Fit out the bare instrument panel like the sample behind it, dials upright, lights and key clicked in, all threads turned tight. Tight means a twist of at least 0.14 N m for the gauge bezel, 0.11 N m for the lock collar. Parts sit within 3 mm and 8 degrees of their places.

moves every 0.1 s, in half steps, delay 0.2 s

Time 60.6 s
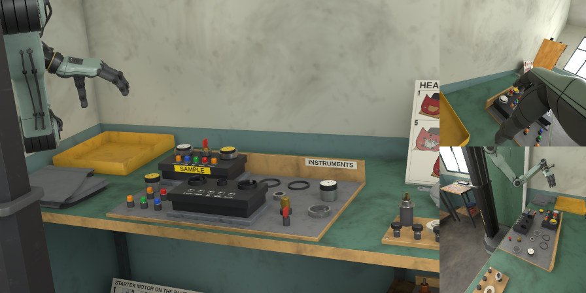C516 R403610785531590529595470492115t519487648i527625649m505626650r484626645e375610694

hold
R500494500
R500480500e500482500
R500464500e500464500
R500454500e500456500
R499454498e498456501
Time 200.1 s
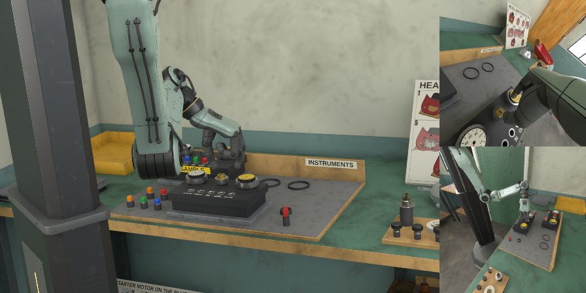C516 R484648715500600508600500507017t520531649i520582650m508552590r487548580e455613620

R436510528515428494500t500504499i501494499r500500499
R436510528516426491500t500499500i500499500r500501500
R436512528517428488500t499500500i500499500r500501500
R436512528517428488500t500510498i501490498m500500498r500500499
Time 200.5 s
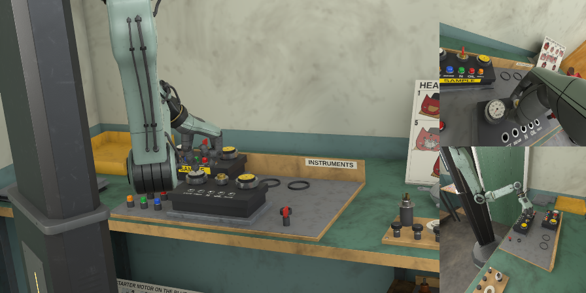C516 R470650722498599517581492558011t520534648i521577650m508552590r487548579e454615607

R436512528517428488500t500501500i500501500m499500500r500499500
R437514530516432487500t500499500i499503500
R438516527515438485500i499506501m500500501r500500501
R440514528514444487500
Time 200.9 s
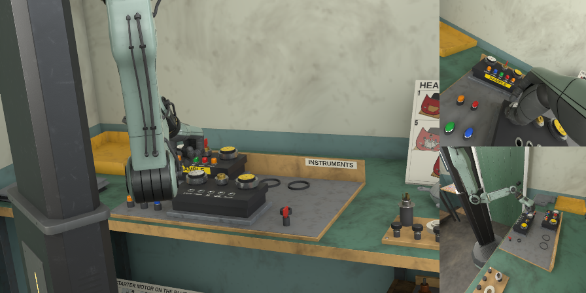C516 R457652728497597525545479587006t519538648i521574649m508552589r487548579e455615600

R442514527512450488500
R444512527510456489500
R451512523509466492500
R462510519507476495500
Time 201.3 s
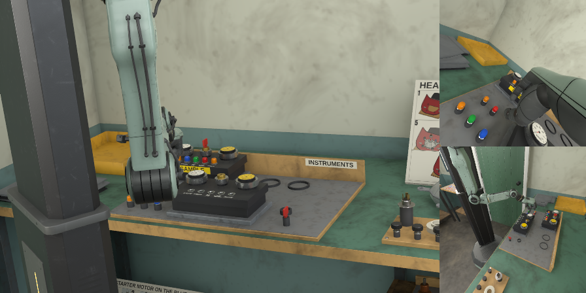C516 R443655735496594533500467594011t519535648i521577650m508553590r487548580e455615601

R476506510504486498500
R487502506502492499500
R495502502
hold
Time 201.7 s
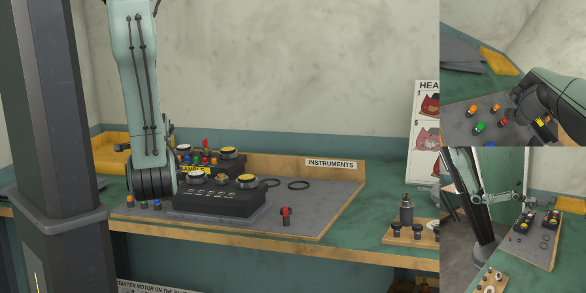C516 R437657737495593535487464593011t519535648i521577650m508553590r487548580e454615604

hold
R500500500
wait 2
R497506508496500500500
R494510516488500498500
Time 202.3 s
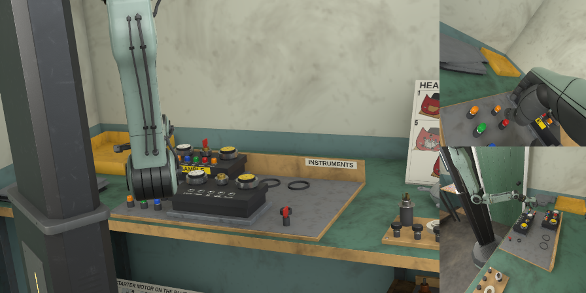C516 R436657738495593536486464592011t519535648i521577650m508553590r487548580e454615604

R492512521481500497500
R493514523476500495500
R493518525472500495500
R491520524470500496500
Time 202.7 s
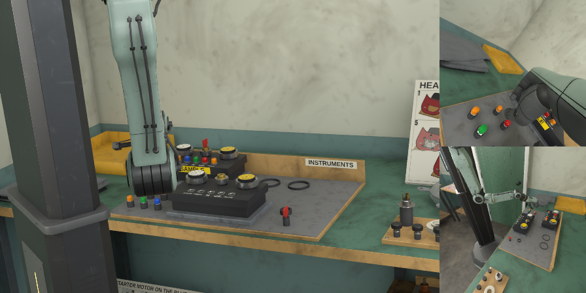C516 R435659741496597526486474596011t519535648i521577650m508553590r487548580e453614614

R492528521472500495500
R495534518476500495500
R498534510487500499500
R499530503496500500500t500501500i500499500
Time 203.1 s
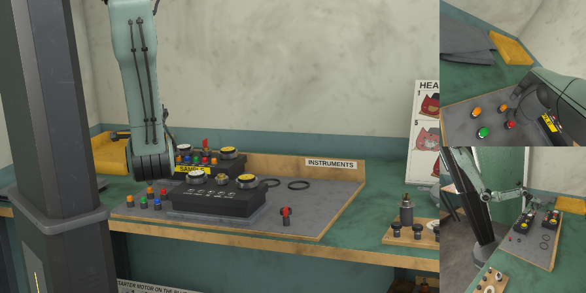C516 R433666745500600502485498599011t519535648i521577650m508553590r487548580e452610629

R501520497t500504500i500496500
R499508498
R500504500t500504500i500495500
R500504500t500503500i500495500
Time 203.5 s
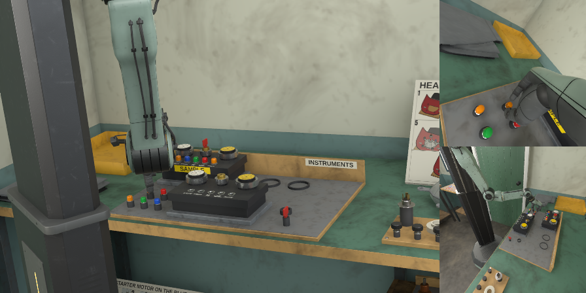C516 R433671745500600500485500599008t519537648i521575650m508553590r487548580e451610631

Rt500503500i500495500
Rt500499500i500499500
Rt501503499i501496498m500500499r500500499
Rt501508498i501492497m500499496r500500496
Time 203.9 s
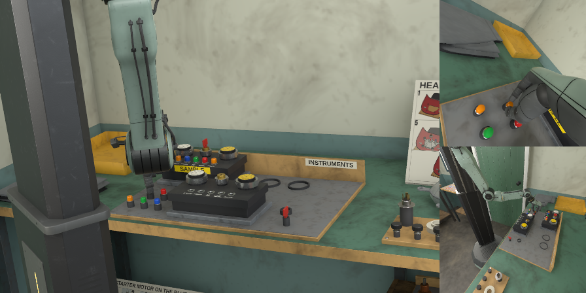C516 R433671745500600500485500599003t519539649i521571651m508553590r487548580e451610631

Rt501511497i502490497
R500492500m500500496r500500496
R501482497t501510497i502490497m500500496r500500497
R511466486t501510497m500500496r500500497
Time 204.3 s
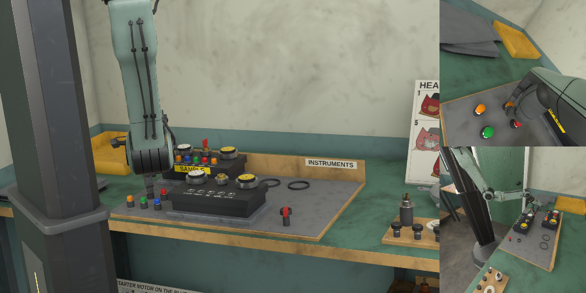C516 R433671745500600500485500599002t520540648i522570650m508552586r487548576e451610630

R525454472500496500500m500500496r500500497
R544452450500492500500m500500496r500501497
R560454432500490500500m500500496r500501497
R569460422498490501500i500497499m500500497r500501497
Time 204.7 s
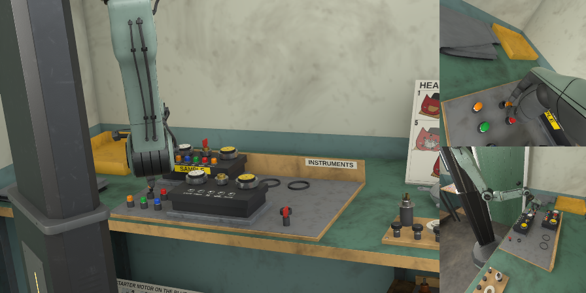C516 R437663741500600500483500599000t520547646i523563648m508552581r487549572e453612624

R570464419498488501500t499495503i498505503m500500511r500499509
R570466419498486501500t499497503
R570470421497488499500t500498501i500502501m500501509
R563480429497490499500t500501500i500501500
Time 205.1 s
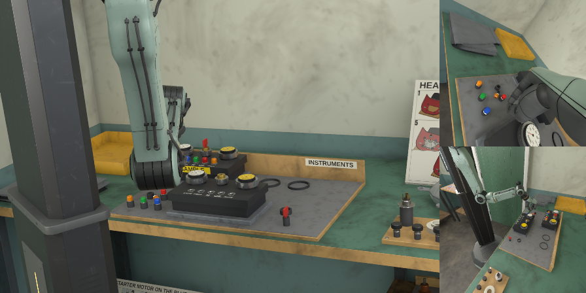C516 R452654724500600501475499597000t520545648i522566650m508551584r487548575e456615610

R548490444
R525498472
R507502495497498499500
hold
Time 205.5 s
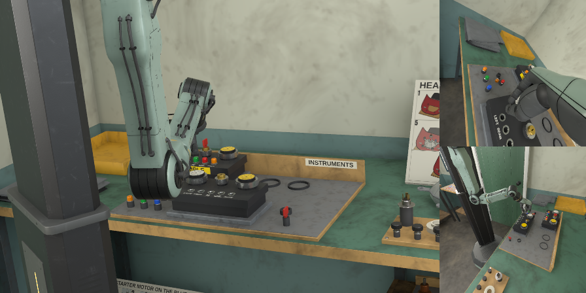C516 R464650710500600501470499595000t519544648i522567650m508553589r487548580e456615602

hold
hold
hold
R488502503503500501500t500496500i499504500
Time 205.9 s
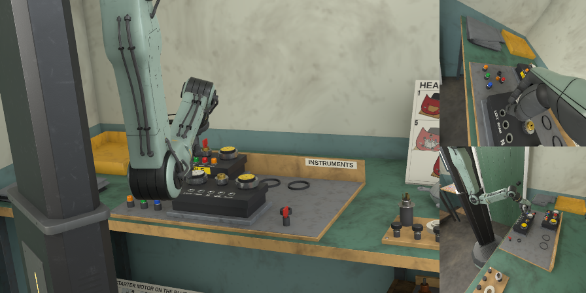C516 R464651710500600500469500595000t519545648i522568650m508553589r487548580e456615603

R474504509504500500500t500493500i499507500
R457506517507498501500t500491500i499509500
R442508521512498503500
R429510522519498505500
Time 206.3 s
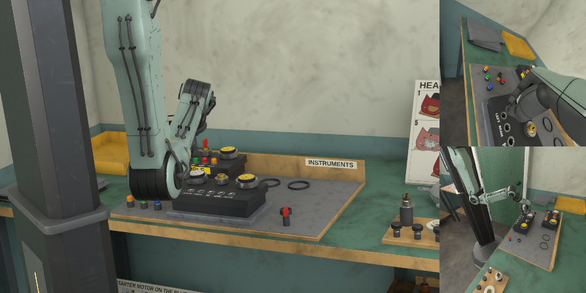C516 R458651712499600503468497595006t519538648i521574650m508553589r487548580e456615602

R423512523525498507500
R422514525526498509500
R422514525525498507500
R428512525522498506500
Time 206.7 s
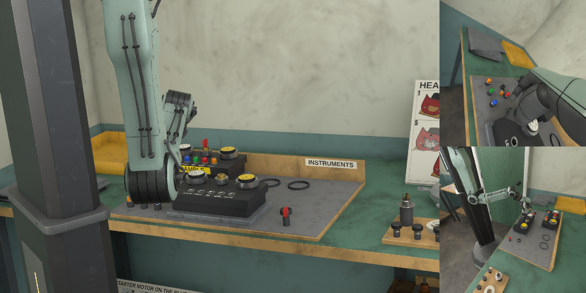C516 R442654719495598519467481593011t519535648i521577650m508553589r487548580e455615597

R436510524519498505500
R451508517512498503500
R464506512508498503500
R479502507505500502500
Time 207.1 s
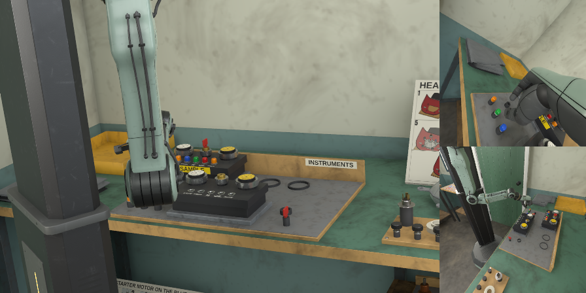C516 R428656724493595531467468589011t519535648i521577650m508553589r487548580e455615596

R488502503
R495500502503500501500
hold
R500500500
